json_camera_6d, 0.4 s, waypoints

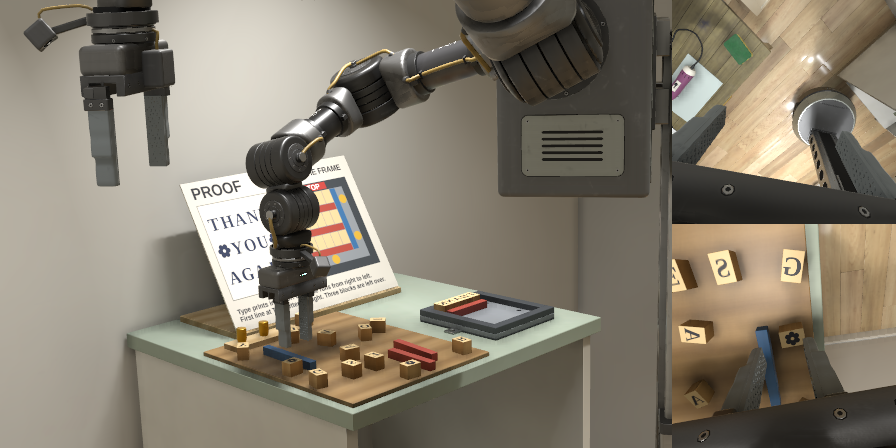R -66 181 1818, 4 98 21, -68 18 -72, 38. L -203 -61 1130, 4 98 21, 26 -21 94, 110. Camera 621, -4 -98 -21
{"right": {"position": [-0.066, 0.181, 1.818], "rotation": [0.736, 0.113, -0.667, -0.676, 0.177, -0.715], "gripper": 0.038}, "left": {"position": [-0.203, -0.061, 1.130], "rotation": [-0.965, -0.013, 0.262, 0.258, -0.211, 0.943], "gripper": 0.110}}

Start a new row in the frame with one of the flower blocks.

{"right": {"position": [-0.073, 0.187, 1.812], "rotation": [0.713, 0.119, -0.691, -0.700, 0.172, -0.693], "gripper": 0.038}, "left": {"position": [-0.203, -0.062, 1.131], "rotation": [-0.965, -0.013, 0.262, 0.259, -0.211, 0.943], "gripper": 0.110}}
